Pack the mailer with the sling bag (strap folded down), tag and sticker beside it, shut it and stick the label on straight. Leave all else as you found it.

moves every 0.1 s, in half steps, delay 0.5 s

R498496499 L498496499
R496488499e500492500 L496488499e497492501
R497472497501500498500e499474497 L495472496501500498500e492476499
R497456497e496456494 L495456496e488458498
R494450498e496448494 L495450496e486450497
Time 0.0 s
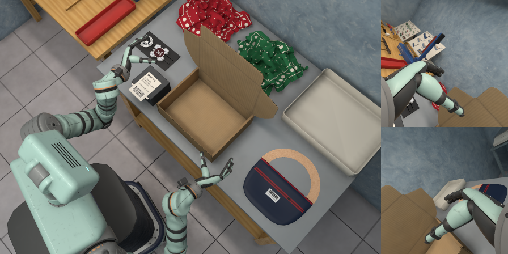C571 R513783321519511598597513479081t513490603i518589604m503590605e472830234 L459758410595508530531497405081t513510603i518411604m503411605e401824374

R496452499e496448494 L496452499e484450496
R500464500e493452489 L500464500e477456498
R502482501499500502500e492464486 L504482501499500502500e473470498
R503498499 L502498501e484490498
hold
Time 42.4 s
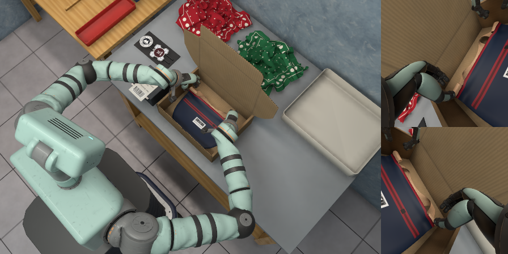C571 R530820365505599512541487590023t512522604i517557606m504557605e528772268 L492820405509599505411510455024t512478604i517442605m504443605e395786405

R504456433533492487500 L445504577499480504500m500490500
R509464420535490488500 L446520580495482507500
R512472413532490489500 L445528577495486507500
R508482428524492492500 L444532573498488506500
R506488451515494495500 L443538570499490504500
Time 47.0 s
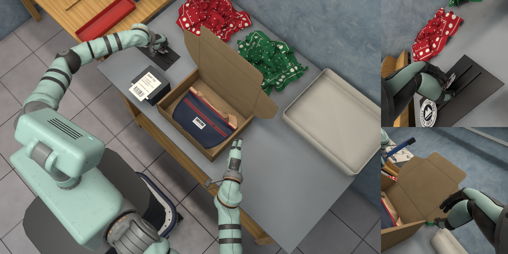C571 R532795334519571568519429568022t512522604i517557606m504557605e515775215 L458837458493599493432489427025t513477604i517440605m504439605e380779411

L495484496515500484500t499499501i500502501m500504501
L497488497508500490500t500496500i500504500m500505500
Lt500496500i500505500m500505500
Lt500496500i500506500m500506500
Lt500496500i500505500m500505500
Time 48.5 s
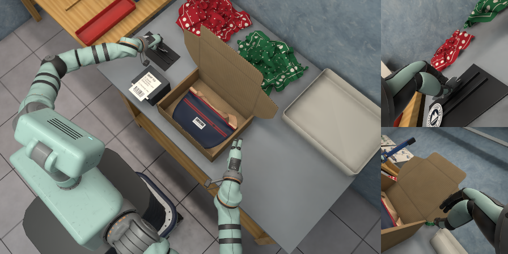C571 R532795334519571568519429568022t512522604i517557606m504557605e515775215 L458831458517597518433525430000t513467605i517456606m504456606e366784409

hold
L499496497
L501482496502504501500
L503462493503508499500
L508436486504516500500
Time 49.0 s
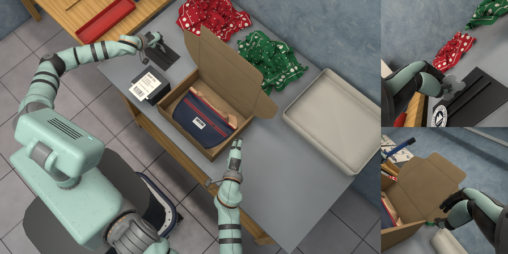C571 R532795334519571568519429568022t512522604i517557606m504557605e515775215 L458827458517597518433525430000t513465604i518457605m503456605e365782409

L514418475506524500500
L522426455509530499500
L529440436509534499500
L531456424509534499500
L532468416509534499500
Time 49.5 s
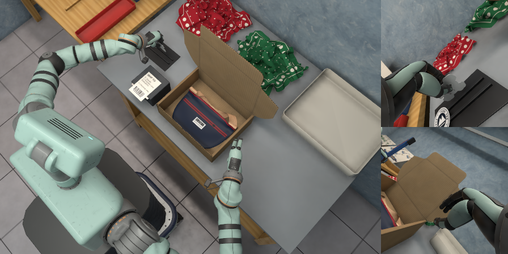C571 R532795334519571568519429568022t512522604i517557606m504557605e515775215 L458823458518597518431526432000t513465604i518457605m503456605e364780410

L535474413508534501500
L541478415508536501500
L550484419509536499500
L559490424509534499500
L566496427509534499500
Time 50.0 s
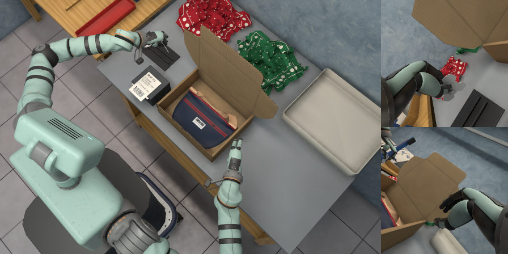C571 R532795334519571568519429568022t512522604i517557606m504557605e515775215 L465806444523595521415531456000t513465604i518457605m503456605e362772413

L572498429509534499500
L574500430509532499500
L573502432509532499500
L573500432509534499500
L573500432509532499500
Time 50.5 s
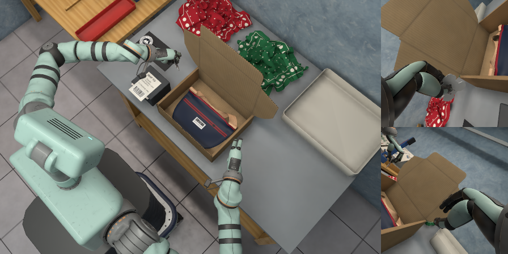C571 R532795334519571568519429568022t512522604i517557606m504557605e515775215 L479801421530593521406533489000t513465604i518457605m503456605e370772414

L575502432509532499500
L574508436509532499500
L566528444507526498500
L555548457505518498500
L540566473503510499500
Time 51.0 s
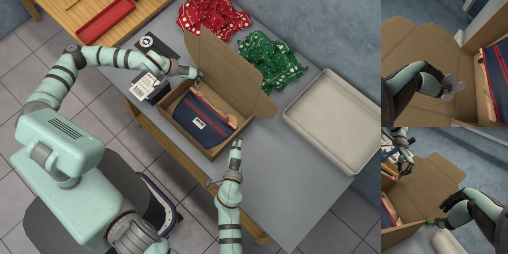C571 R532795334519571568519429568022t512522604i517557606m504557605e515775215 L500802402536591519408532523000t513465604i518457605m503456605e391773412

L527576485
L520574493
L514566497t501491497i500507497m500503498
L506550500t500497499i500502499m500501499
L501534503501500498500t500501500i500499500m500499500
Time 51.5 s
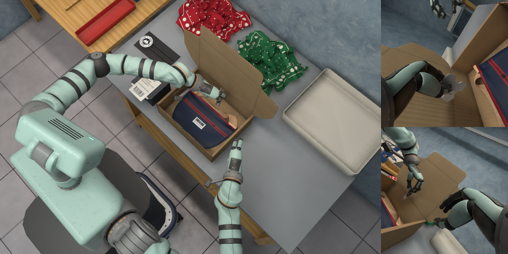C571 R532795334519571568519429568022t512522604i517557606m504557605e515775215 L521809386541590515417530548000t513465604i518457605m503456605e412773403

L493520506497500492500t500501500m500498500
L486512508493500489500t500502500i499499500m500497501
L484510509495500490500t500502500i500498500m500497500
L484510509498498495500t500506500i500493500m500493500
L487512506t500512500i500488500m500488500
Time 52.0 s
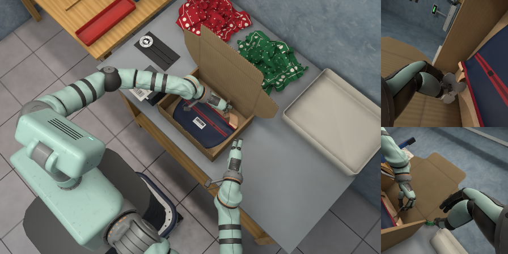C571 R532795334519571568519429568022t512522604i517557606m504557605e515775215 L527828383541590515418529550000t513465604i518456605m503456605e419781394

L490514503501500503500t500517500i500484500m500485500
L494514500507500511500t500518500i500483500m500484500
L496512500512500519500t500512500
L494508500513500522500e526468499
L493504502513500522500t500505501i500498500e525470501
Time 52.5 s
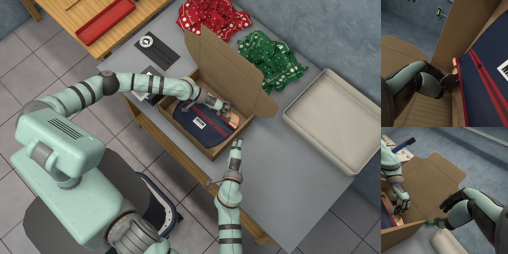C571 R532795334519571568519429568022t512522604i517557606m504557605e515775215 L525833385547587512420537548004t513469604i518453605m503452605e415787393

L492502503512500519500
L492500503509500516500t501507501
L490500503508500514500t501508501
L490500503507500511500
L492498503505500508500t502506500
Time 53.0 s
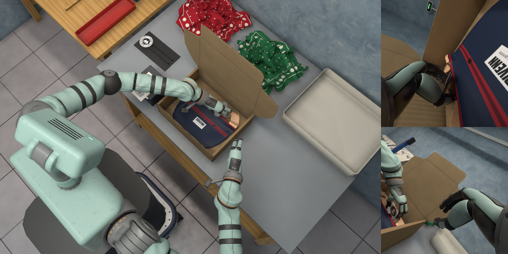C571 R532795334519571568519429568022t512522604i517557606m504557605e515775215 L523838386536591518417523550039t512484604i518433605m503434605e418783393

L492498503504500506500t502505500
L490498503502500505500t502503500
L490498503503500503500t501501500i500501500
Lt500493500i500506500m501502500
Lt500486499i500510499m501504500
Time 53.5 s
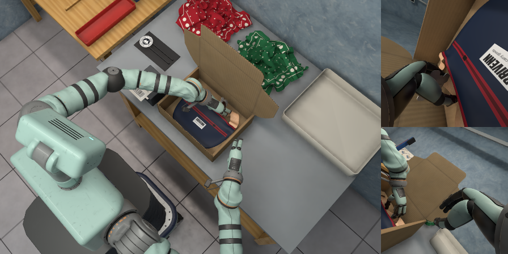C571 R532795334519571568519429568022t512522604i517557606m504557605e515775215 L521838387522594526415506552044t511489605i518432605m503433605e422779393

Lt500484498i500511499m500504499
Lt500489498i500509499m500504499
Lt500501500i500502500m500503500
Lt499506501
hold
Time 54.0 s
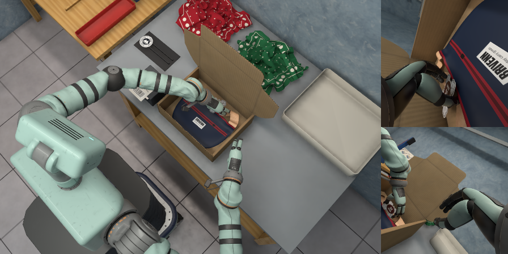C571 R532795334519571568519429568022t512522604i517557606m504557605e515775215 L520838388519594529415501552048t513492605i517431605m503433605e423777393

hold
L496496500501504503500t500506501i501494501m500495501
L496494500502506505500t500514501i501485501m500485501
L495494502503508503500t500520500i501482500m500479500
L494494504503508503500i500481500m500482500
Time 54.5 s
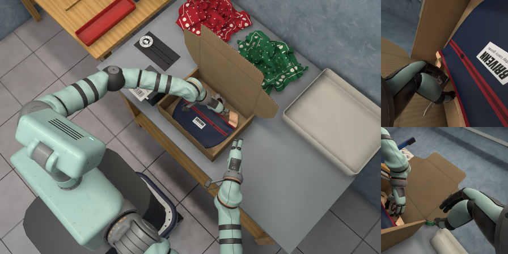C571 R532795334519571568519429568022t512522604i517557606m504557605e515775215 L520838388518594529414501552030t513481604i517440605m504438605e423777393

L494494504501508503500i500484498
L494494504501508503500i500491499
L493494506503506503500i500498500
L493494506501506503500i500502501
L493494506502508501500
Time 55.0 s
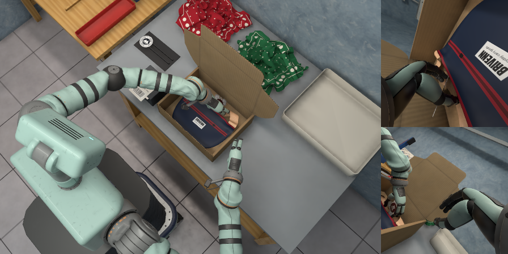C571 R532795334519571568519429568022t512522604i517557606m504557605e515775215 L519838388517594530417498555055t513495605i518428606m504427606e423777393

L493496506502508501500
L493496506501506503500
L494494504501506503500
L495494502
L496496500
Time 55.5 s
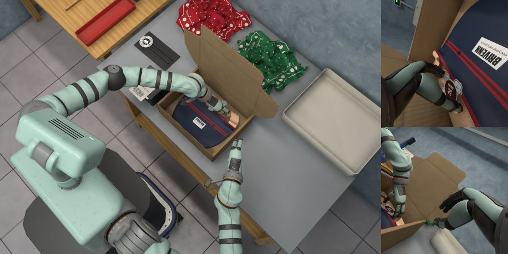C571 R532795334519571568519429568022t512522604i517557606m504557605e515775215 L519837390517594530421494561077t512504605i518415605m504416606e423776393

hold
hold
hold
L497480501
L499460502
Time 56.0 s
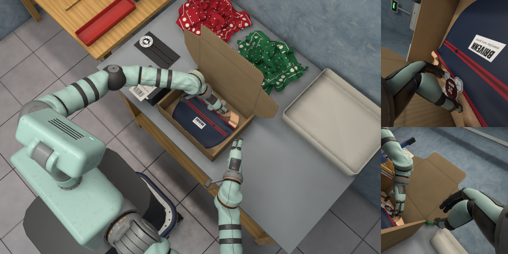C571 R532795334519571568519429568022t512522604i517557606m504557605e515775215 L518837391517594530425492566076t512505605i518416606m504416606e424776393

L496442505501498498500
L490428509499494497500t500497500i500502500m500502500
L474428512495484496500t500495500i500508500m500507500
L458438514492472493500i500509500m500509500e452462548
L448446519490468492500t500496500i500503500m500504500
